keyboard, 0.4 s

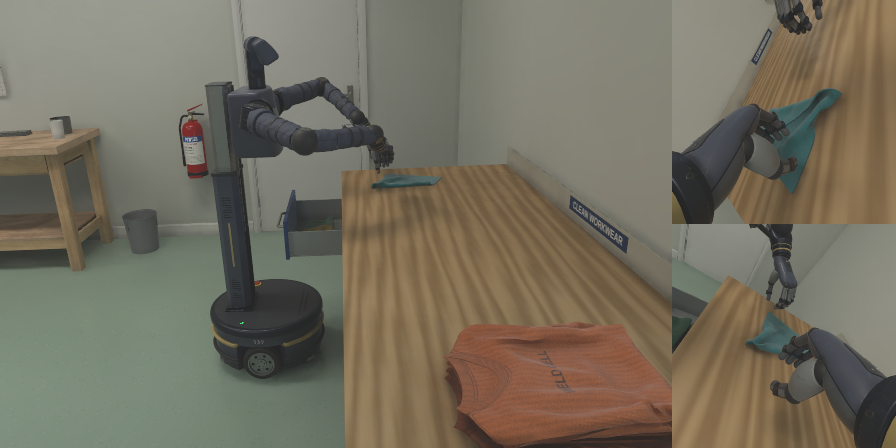R 154 555 2185, 7 97 24, 29 -25 92, 36, tips 15 21 124, 21 72 125, 4 72 125, -13 73 121, -28 74 109. L 168 591 2468, 19 98 -4, -60 15 79, 35, tips 15 -22 125, 21 -72 125, 4 -72 126, -12 -73 122, -28 -75 109. Base. Camera 1490, -2 34 94, 100 4 0

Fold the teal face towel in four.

R> a4 f12 w34 k3 j1 L> d13 f5 w19 i1 e13 l1 x1
